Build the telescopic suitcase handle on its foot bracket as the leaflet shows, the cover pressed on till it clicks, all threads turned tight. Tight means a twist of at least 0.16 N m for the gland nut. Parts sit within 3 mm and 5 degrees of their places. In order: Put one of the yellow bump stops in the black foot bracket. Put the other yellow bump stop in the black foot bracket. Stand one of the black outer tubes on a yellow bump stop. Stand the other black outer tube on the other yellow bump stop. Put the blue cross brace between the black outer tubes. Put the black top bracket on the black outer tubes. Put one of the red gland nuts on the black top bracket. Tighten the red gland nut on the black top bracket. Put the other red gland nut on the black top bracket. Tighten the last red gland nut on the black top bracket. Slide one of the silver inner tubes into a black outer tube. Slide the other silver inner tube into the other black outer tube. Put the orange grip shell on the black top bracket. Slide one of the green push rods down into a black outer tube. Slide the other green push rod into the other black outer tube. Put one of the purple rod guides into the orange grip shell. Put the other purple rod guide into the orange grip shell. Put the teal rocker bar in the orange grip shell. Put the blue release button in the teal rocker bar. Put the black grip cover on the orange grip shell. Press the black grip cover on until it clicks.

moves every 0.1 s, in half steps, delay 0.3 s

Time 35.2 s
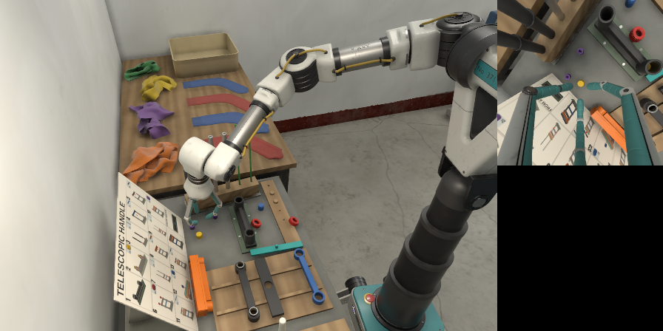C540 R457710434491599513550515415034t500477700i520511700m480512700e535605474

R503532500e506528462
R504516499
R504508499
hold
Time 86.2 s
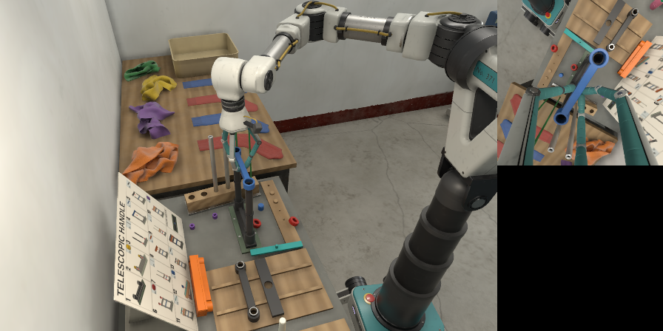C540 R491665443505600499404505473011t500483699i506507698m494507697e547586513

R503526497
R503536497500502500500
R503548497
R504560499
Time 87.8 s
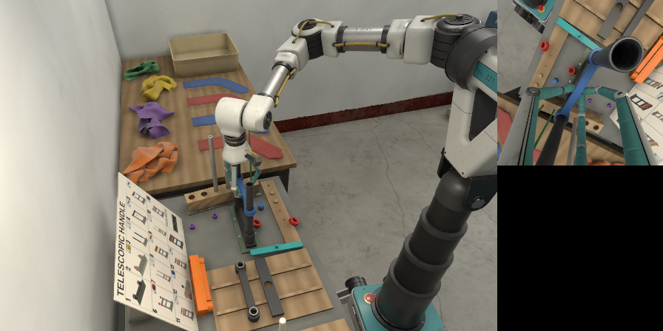C540 R491693444506600499403505474012t500482699i506508698m494508698e546598511

Rt500494500i507503501m492503501
Rt500495500i509503501m490503501
Rt500498500i509502501m492502501
Rt500501500m495501501
Ri503500501m497500501
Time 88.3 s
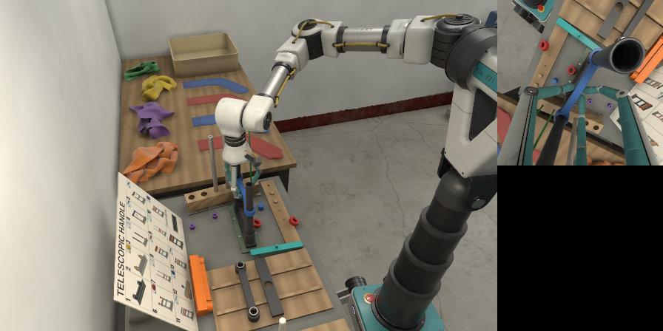C540 R491693443506600499403505474020t500478699i510510698m490510698e546598511

hold
hold
R502478499t500495500i505503500m494503500
R502454499t500494500i506503500
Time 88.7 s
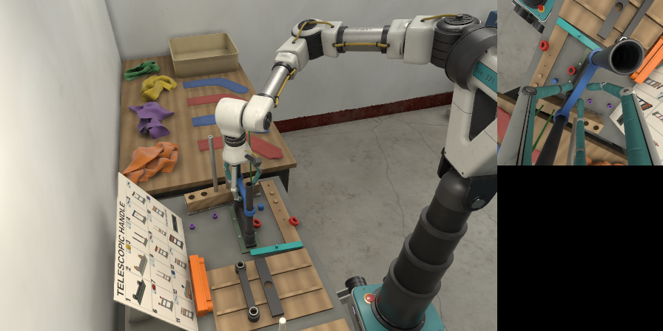C540 R491693443506600499403505474033t500477699i519512700m481512699e546598511

R503422497
R501402494501502502500
R490404485
R477424472e484468477
R457466450500500500500e467482447
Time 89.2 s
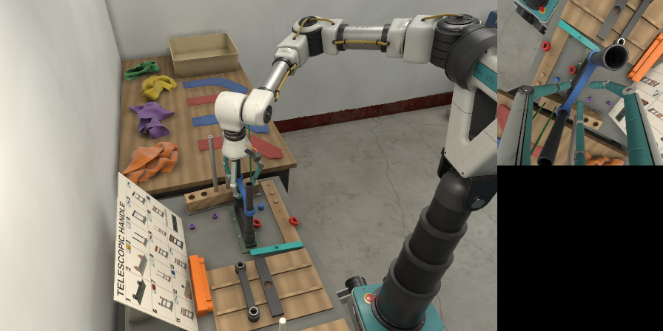C540 R491686444505600499403505475045t500471700i525514700m475514700e547595512

R439504431500500503500
R428534420
R425544414
R433548413
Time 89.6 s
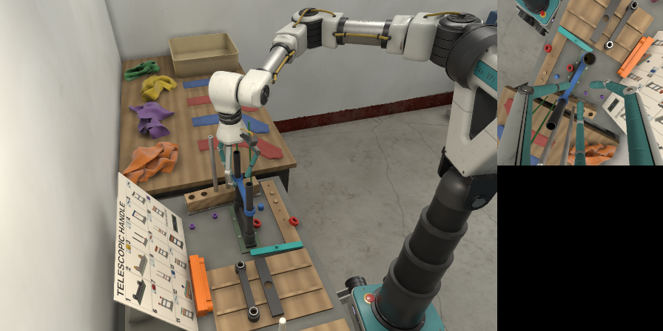C540 R487673439505600500403504475046t500471699i525515700m475515700e544589508

R445550413500500503500
R464550414499500506500
R482550414e490528411
R506550415
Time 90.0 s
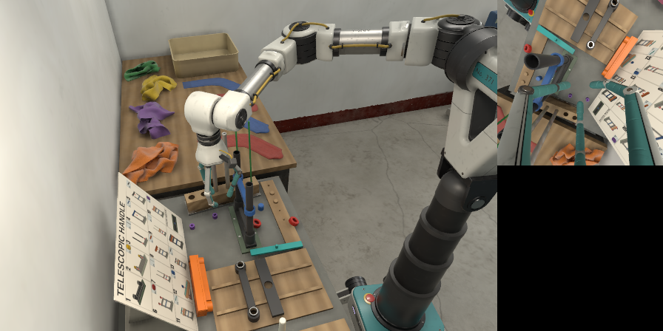C540 R474680425505600500403504475046t500471699i525515700m475515700e536594489

R525550416
R547552418501500504500
R563550419
R579550419
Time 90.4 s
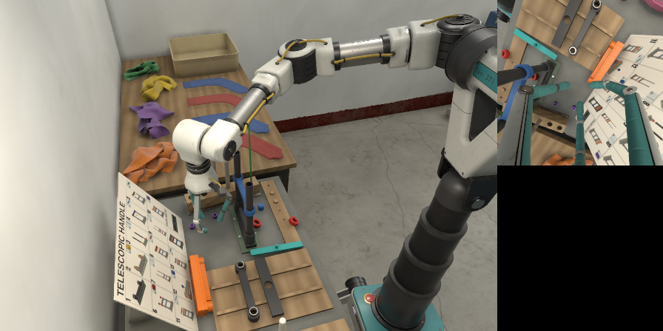C540 R469690409503600499403503475046t500471699i525515700m475515700e533599471

R587548417500502503500e507530474
R588552421e509530472
R582556429498500501500e509532470
R558562451498500501500
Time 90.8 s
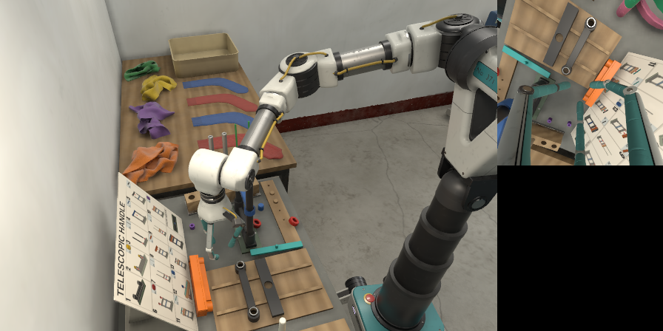C540 R478699394501600500403501475046t500471699i525515700m475515700e534605464

R530564473
R511552491
R504536499
R502520499
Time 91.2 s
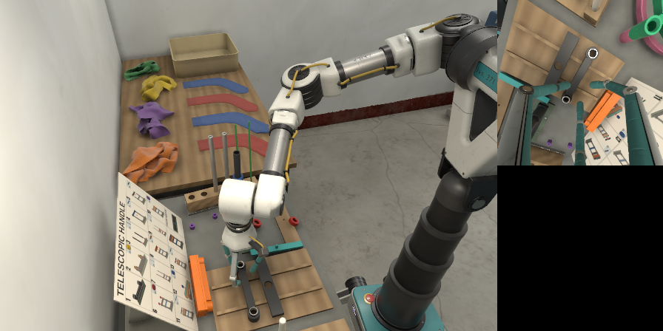C540 R492710382500600500403500476046t500471699i525515700m475515700e535611459

R502510499
hold
hold
hold
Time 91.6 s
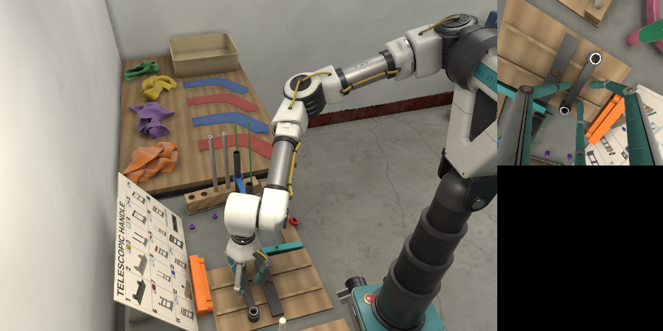C540 R493718381500600500403500476046t500471699i525515700m475515700e537616457

R502510499
R502520499500498500500
R502532499
R502536499
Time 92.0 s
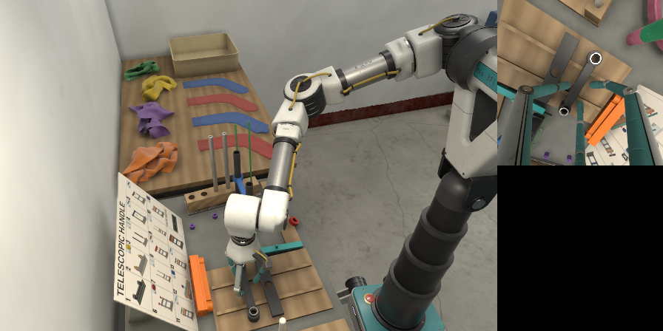C540 R493719381500600499403500476046t500471699i525515700m475515700e537616457

R502536499
R502528499
R502516499
R502506499
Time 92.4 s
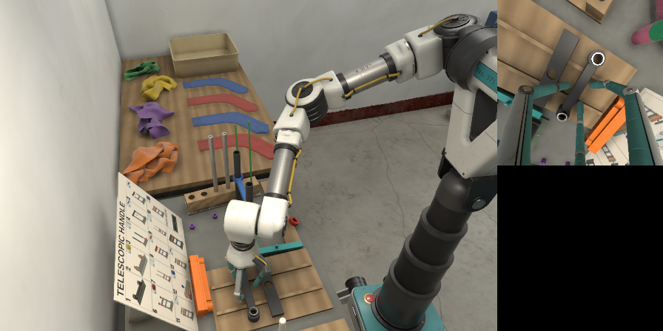C540 R493725381500600499403500475046t500471699i525515700m475515700e538619455

hold
Rt500503500i497498500m502498500
Rt500508500i492496500m507496500
Ri494497500m506497500
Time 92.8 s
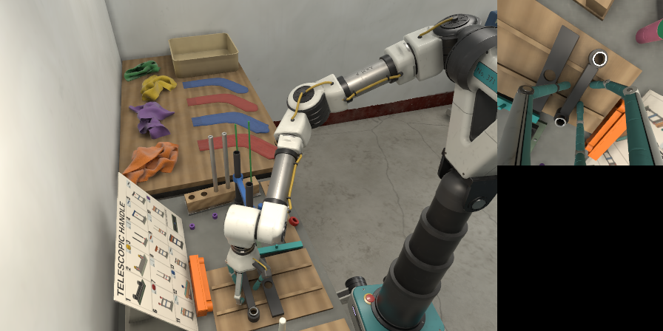C540 R493728381500600499403500475046t500471699i525515700m475515700e539621453

Rt500505499i494496498m506497498
Rt500502500i498499500m502499500
Rt500500501i501500500m503498500
hold
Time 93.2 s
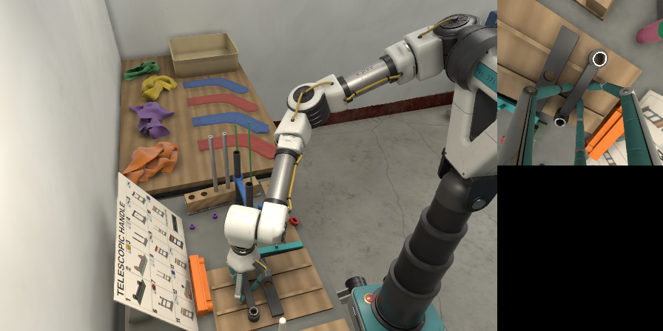C540 R493728381500600499403500475031t500478699i519511699m481511699e539621453

Rt500502499i499499500m500499500
Rt500507498i492495498m506496498
Rt500512496i486492496m512493496
Rt500513496i485491495m515490495
Rt500513496i491491496m510491496
Rt500515496i494491497m508489496
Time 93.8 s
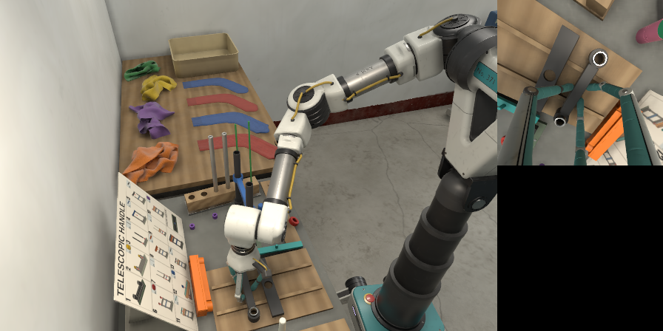C540 R493728381500600499403500475026t500479700i515510699m485510699e539621453

Rt500514496i496490497m506489496
Ri496489497m505489497
Ri491491496m509491496
R502494499
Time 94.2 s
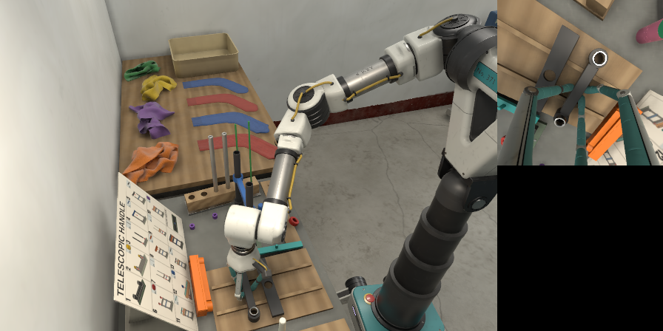C540 R493728381500600499403500475019t500480699i510509698m490509698e539621453

R502478499
R502456499e488472507
R502424499
R501398502
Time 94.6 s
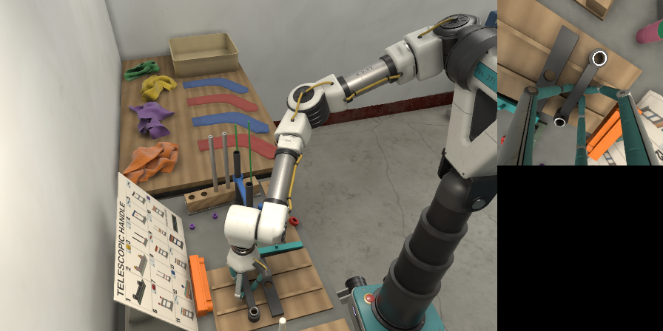C540 R493728381500600499403500475018t500480699i509509698m491509697e539621453

R496384511502500499500i493491496m507491496
R490384523
R479392545e483440549
R470402562e486440560
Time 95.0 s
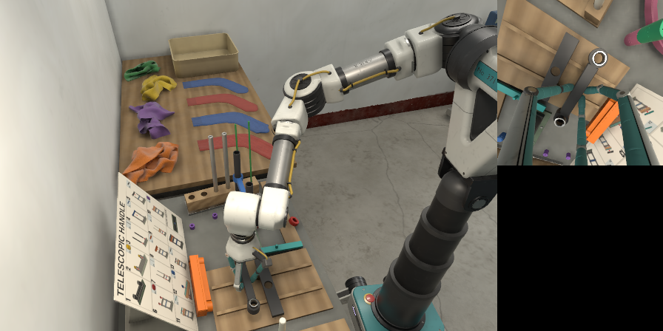C540 R493714381500600499403500475018t500480699i509509697m491509697e537615457

R462408577i494491497m506490497
R458412582
R464412586
R471414585500500500500i493491497m507492497
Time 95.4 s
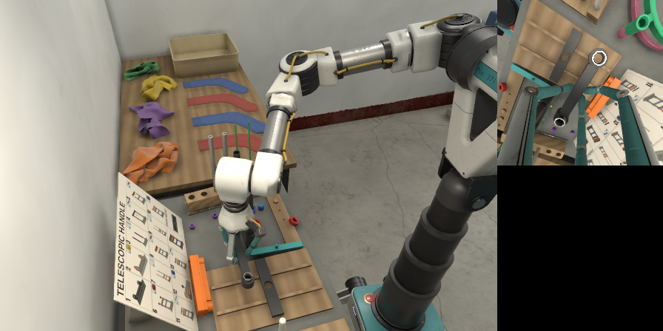C540 R488695390500600500403500475018t500479699i509509697m492509697e534604467

R481414588
R491414587e512452572
R502414588e517452576
R513414587e525454582
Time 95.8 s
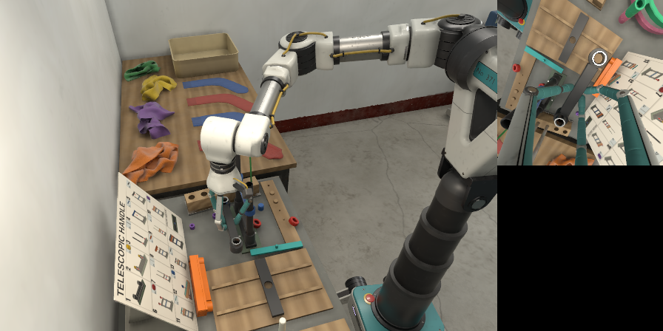C540 R482680405500600499403500475018t500480699i509509697m492509697e534595480

R525414588e531458586
R533414589e538460585
R539414590e541462585
R539418584e543466579
